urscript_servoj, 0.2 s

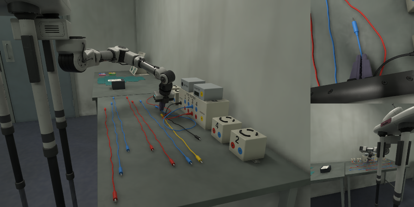R joints -52 93 108 110 -75 -95 -153, 695 85 843, -3 43 -90, 100 6 0, 2. Torso joints 668. Base. Camera 349 -1072 1239, 25 93 -29, 97 -26 -1
servoj([-0.9041, 1.6169, 1.8764, 1.9144, -1.3049, -1.6606, -2.6664])
rq_move(250)
set_torso([0.668])
set_base([0.000, 0.000, 0.0000])

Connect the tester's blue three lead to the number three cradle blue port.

servoj([-0.9035, 1.6127, 1.8805, 1.9125, -1.2999, -1.6578, -2.6674])
rq_move(208)
